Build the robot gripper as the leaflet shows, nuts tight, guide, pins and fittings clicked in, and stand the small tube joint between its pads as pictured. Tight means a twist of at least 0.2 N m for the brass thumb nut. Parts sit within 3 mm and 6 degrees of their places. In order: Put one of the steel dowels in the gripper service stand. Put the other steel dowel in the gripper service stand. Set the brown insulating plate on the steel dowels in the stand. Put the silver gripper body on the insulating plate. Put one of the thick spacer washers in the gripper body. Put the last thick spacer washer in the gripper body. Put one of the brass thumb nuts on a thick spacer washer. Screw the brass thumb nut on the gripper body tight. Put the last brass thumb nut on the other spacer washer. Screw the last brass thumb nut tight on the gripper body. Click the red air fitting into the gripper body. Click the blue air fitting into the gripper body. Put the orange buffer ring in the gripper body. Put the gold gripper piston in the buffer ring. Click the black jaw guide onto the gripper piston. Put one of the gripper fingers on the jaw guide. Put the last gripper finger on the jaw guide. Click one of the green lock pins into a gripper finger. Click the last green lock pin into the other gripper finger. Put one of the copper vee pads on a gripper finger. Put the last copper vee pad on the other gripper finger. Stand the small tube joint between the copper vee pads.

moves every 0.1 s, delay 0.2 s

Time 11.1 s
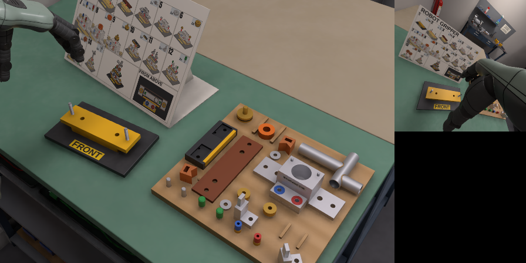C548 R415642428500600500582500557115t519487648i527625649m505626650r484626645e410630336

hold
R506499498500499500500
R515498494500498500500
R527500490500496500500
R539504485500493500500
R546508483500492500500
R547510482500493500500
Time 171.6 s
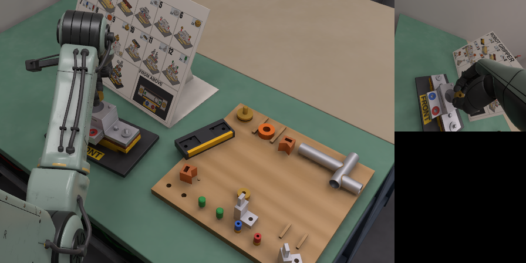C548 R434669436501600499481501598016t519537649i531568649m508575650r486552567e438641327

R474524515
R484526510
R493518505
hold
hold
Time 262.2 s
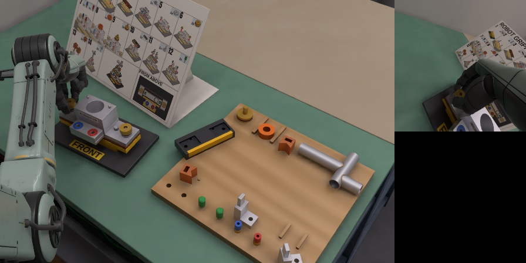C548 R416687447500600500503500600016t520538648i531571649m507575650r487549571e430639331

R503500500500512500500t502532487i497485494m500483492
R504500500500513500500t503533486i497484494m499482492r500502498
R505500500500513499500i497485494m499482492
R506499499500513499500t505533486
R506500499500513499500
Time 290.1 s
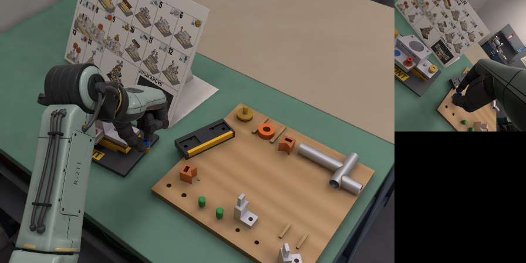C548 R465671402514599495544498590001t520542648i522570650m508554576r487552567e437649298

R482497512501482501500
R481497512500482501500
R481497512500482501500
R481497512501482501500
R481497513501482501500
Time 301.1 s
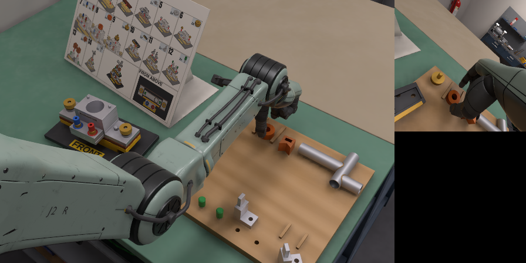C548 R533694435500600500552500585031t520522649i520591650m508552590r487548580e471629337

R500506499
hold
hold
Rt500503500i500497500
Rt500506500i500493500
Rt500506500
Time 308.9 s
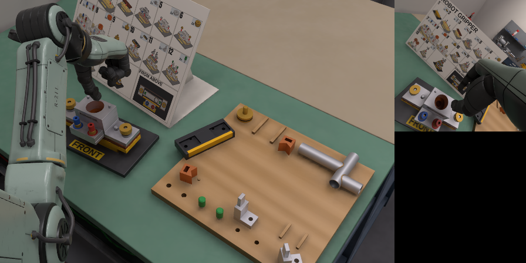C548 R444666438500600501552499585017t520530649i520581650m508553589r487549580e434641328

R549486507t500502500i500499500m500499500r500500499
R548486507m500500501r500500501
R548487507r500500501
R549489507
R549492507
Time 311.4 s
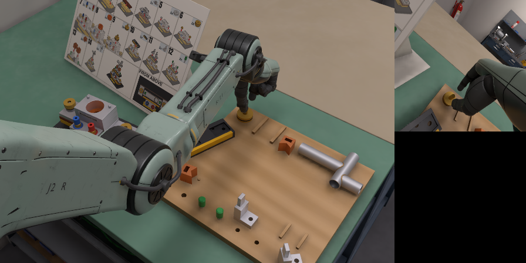C548 R522690448500600500552500585013t520533649i520578650m508553590r487549580e469625345

R500509500
hold
hold
Rt500502500i500497500
Rt500505500i501494500
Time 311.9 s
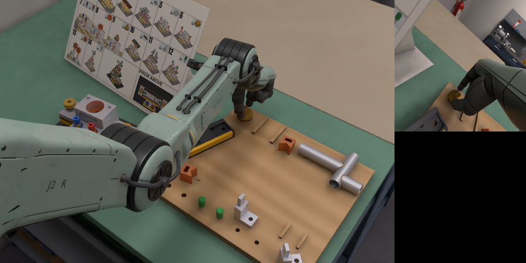C548 R522694449500600500552500586013t520533649i520578650m508553590r487549580e468624346

hold
Rt500504500i501494500
Rt500504500i501494500
Ri500494500
Rt500504500i500498500
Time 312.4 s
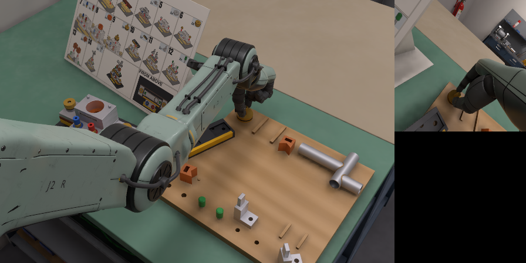C548 R521694449500600500552500586004t520539649i522571651m508553590r487549580e468624346

Rt499500500i500498499
Rt500503499i501494498m500500499r500500499
Rt501507498i502490497m500499496r500500496
Rt501509497i502490497
Rm500500496r500500496
Rm500500496r500500497
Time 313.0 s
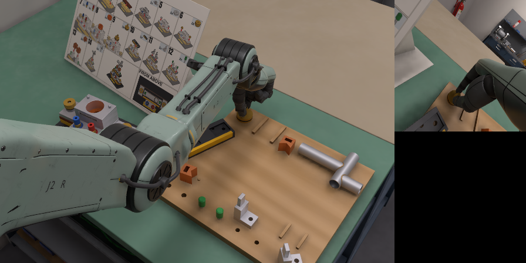C548 R521694449500600500552500586000t520541649i522567650m508553588r487549578e468624346

Rm500500496r500500497
Rm500500496r500500497
R499499500m500500496r500501497
R499497500
R500494500m500500497r500501497
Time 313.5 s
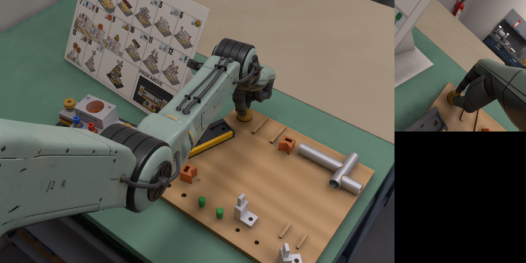C548 R521694449500600500552500586000t520541648i522567650m508552582r487549573e468624346

R500491500
R499489500m500501498r500501498
R493483499
R485477498m500501498r499502499
R475471496
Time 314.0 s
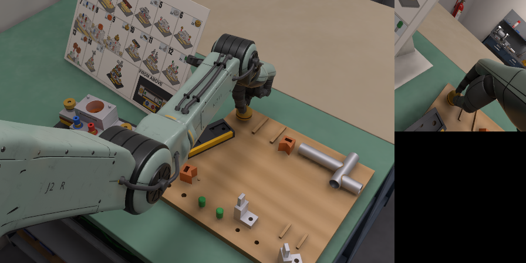C548 R521691449500600500552500585000t520541648i522567650m508553577r487550569e468625345

R467466494
R462464494
R461465494
R461467494
R459469494
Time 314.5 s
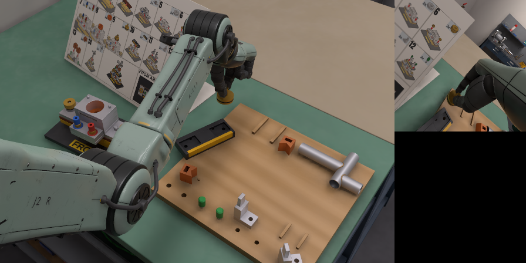C548 R507675447501600501552499585000t520541648i522567650m508554575r486552568e460631340

R455475493500500500500
R451483492
R449493492
R448499492
R448502492
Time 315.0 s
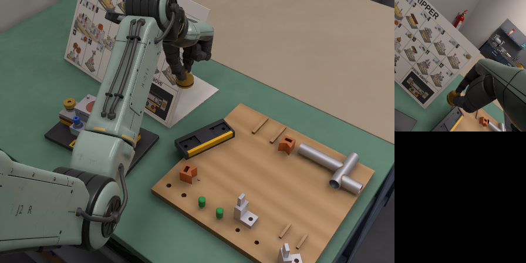C548 R483660443501600502552498585000t520541648i522567650m508554575r486552568e449636337

R449503492t502509498
R449502492500500500500
R449503492
R452507493
R458512493
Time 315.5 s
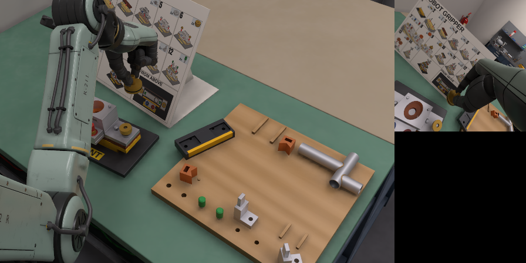C548 R455661439501600502552498585000t520541648i522567650m508554575r486552568e438640331

R472517495
R485519498
R495513499
hold
R501499500501500500500
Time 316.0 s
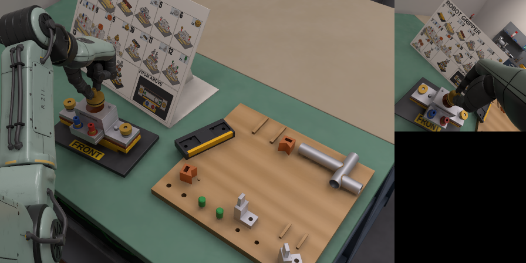C548 R436669437501600502552498585000t520541648i522567650m508554575r486552568e431641327

R500499500
hold
R500500500
R499502500
R498503500
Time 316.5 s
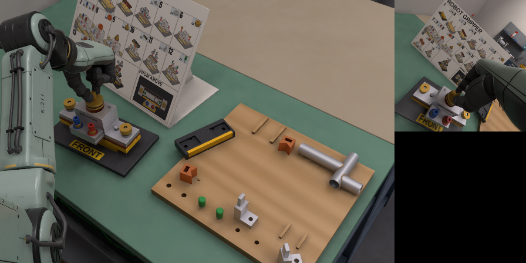C548 R436670436501600503552497585000t520541648i522567650m508554575r486552568e431642326

R499503500
R500503499
R500503499
R500503500
hold
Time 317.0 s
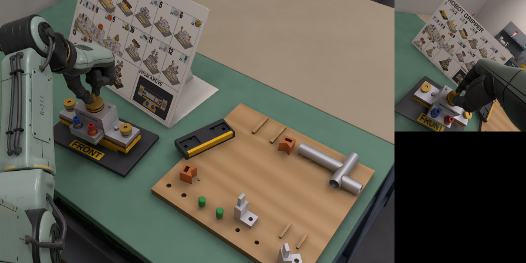C548 R435671436501600502552497585000t520541648i522567650m508554575r486552568e431642326

R500500500
hold
hold
hold
hold
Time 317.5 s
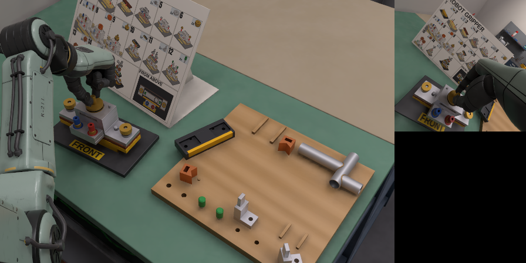C548 R435673437501600502552497585000t520541648i522567650m508554575r486552568e431642325

hold
R500506500
R500512500
R500510499
R500505500t502507498i501494498
Rt501502499i500498499
Rt500499500i500501500
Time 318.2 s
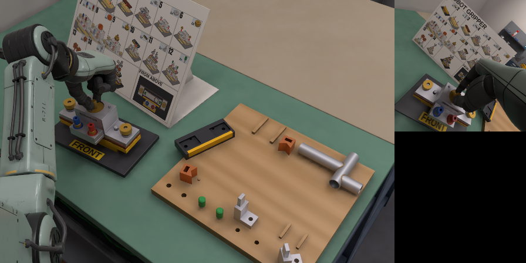C548 R435676437501600502552497585000t520541648i522567650m508554575r486552568e431642324

hold
Rt500499500
Rt500499500i500501500
Rt500497500i500503500
Rt500494500i499507500m500499503r500498503
Rt499494500m500499505r501497507
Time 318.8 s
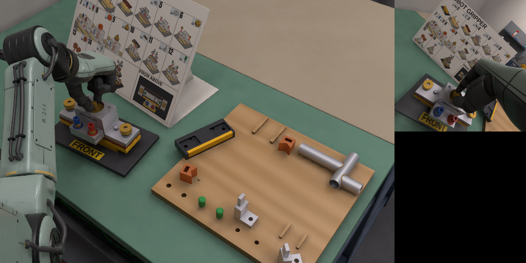C548 R435677437501600503552497585003t520539649i522569650m508554575r486552568e431642324

Rt499494500i498505500m500497507r501497508
Rt499494501i498505500m500500508r500499507
Rt499493501i498505500r500500505
Rt499496501i499502500m500501506r500500504
Rt499499501i500498500r500500502
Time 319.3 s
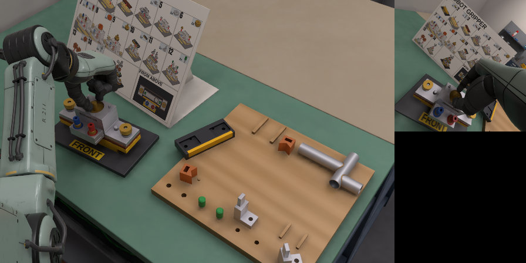C548 R435676437501600503552497585007t520537648i521575650m508551583r487549576e431642324

Rt500504500i501493499m500500501r500500499
R500500499t500507499i501491498m500500496r500500496
R500492499t500507498i501492498
R500484500t499497501i499505501m500500503r500500502
R500487500i499507502m500500503
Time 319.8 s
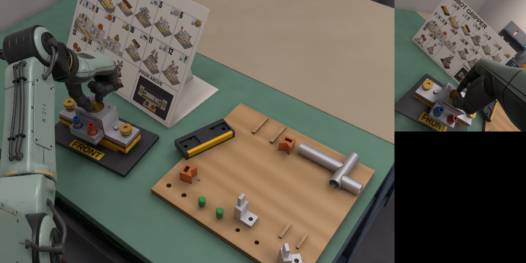C548 R435676437501600502552497585003t520540648i521571649m508552587r486549578e431642324

R500495500m500500503r500500503
Rm500500501
hold
hold
Rt500494501i500508502m499501504
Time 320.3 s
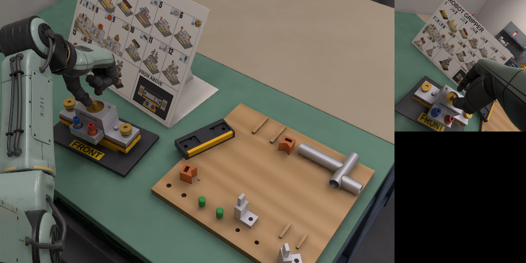C548 R435672436501600502552497585008t519537649i521576650m508552589r486549580e431642325

Rt500480503i500521503m498506526
Rt501468502i505530502m498532550
Rt501459498i508536498m500560552
Rt501470496i505521498m501558530
Rt500483496i505516496m501536508
Rm501519500
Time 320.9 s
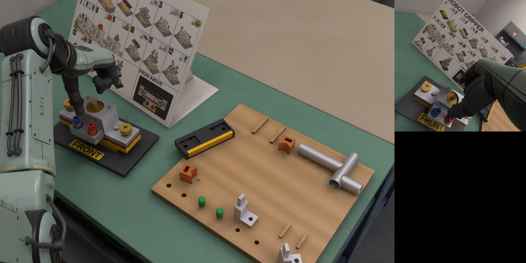C548 R435672436501600502552497585073t520504651i525609653m507583642r486549580e431642326

hold
Rt500499500
hold
R503498500500498500500t500509501i501501499m500497500
R511494499500494500500t500513501i501497499m500493500
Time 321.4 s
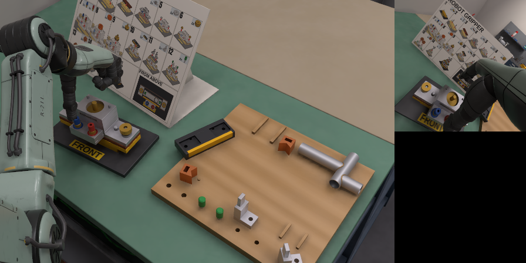C548 R435672436501600503552497585115t519487647i530620651m508625650r486549580e431642326

R521492498500490501500t500514501i501495499m500490500
R528493496499486501500t500511500i500494498m500490500
R533494496499484500500t500510500i500493499m500490500
R534495497500483500500i500491500m500490500
R533496497500483500500t500507500i500490500m500489500
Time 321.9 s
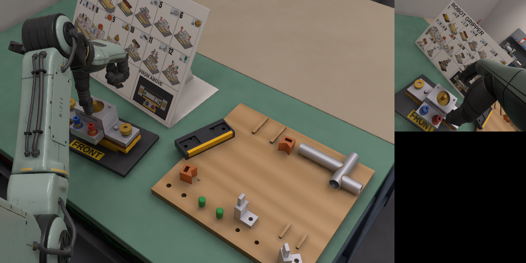C548 R443669436500600502539498592092t520503649i531613650m508615650r486549580e435643324

R533496496500483500500t500505500i500495500m500495500
R534495496500483500500i500495500m500495500
R534496496499483500500t500501500i500499500m500499500
R534496497499483500500t500505500i500496500m500497500r500500498
R534496497500483500500t500501500i500498500r500499500
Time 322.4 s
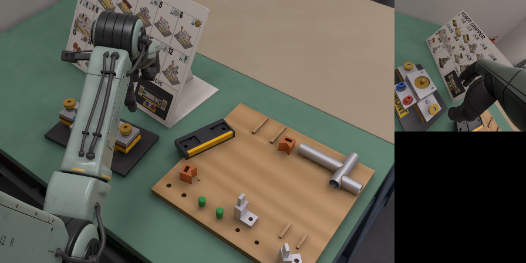C548 R461666433500600502507498600070t520513649i531602650m508602650r486549580e445642324

R534496497500483500500t500502500r500499500
R534496496499483500500t500498500r500500501
R533499497499484500500
R531505497499485500500
R527514497499487500500
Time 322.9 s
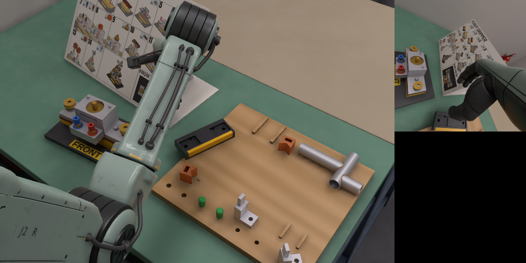C548 R480664431500600501474499597065t520515649i531599650m508600650r486548579e457637330

R523528497500489500500
R518538498500491500500
R513542499500493499500
R508540499500496499500
R503535499
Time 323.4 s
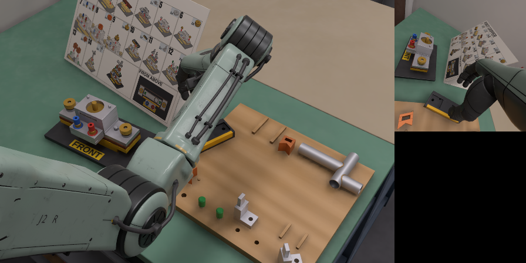C548 R494676429499600500452500587066t520514649i531599650m508600650r486548580e467632335

R500525500
R499512500
hold
hold
hold
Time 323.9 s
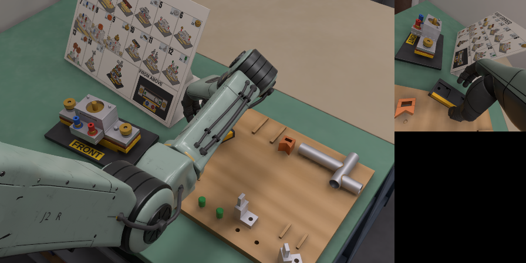C548 R496691429500600500448500586066t520514649i531599650m508600650r486548580e468631335

R500508499
R500515498
R500516498
R500512499
R500507499
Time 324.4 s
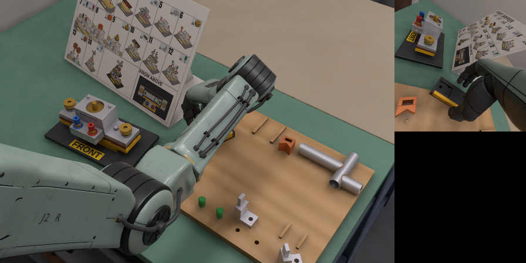C548 R496695429500600500449500586066t520514649i531599650m508600650r486548580e468632335

hold
hold
Rt500502500i500498500m501498500
Rt500505500i500495500m501495500
Ri500495500m500495500
Rt500504500i500495500m500495500
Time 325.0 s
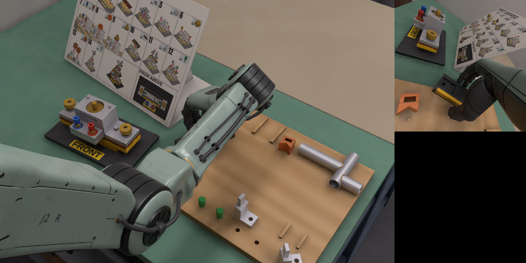C548 R496698428500600500449500586066t520514649i531598650m508599650r486548580e468632335

Rt500504500i500495500m500495500
Ri500495500m500495500
Rt499504500i500501500m500499500
Rt499504500i500501500m500501500
hold
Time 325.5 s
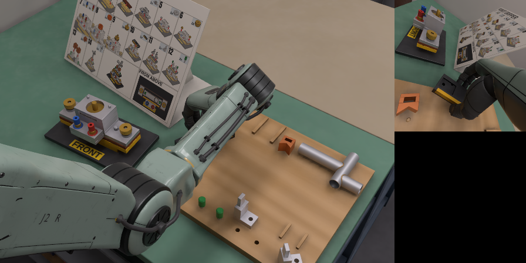C548 R496698429500600500449500586052t520521649i531591650m508592650r486548580e468632335

Rt501509498i499493499m500493498r500500499
Rt502521496i499487498m499487497r500500496
Rt502530492i499483497m499483495
Rm499485496r500500496
Rt502531492i499484497m500484496r500500497
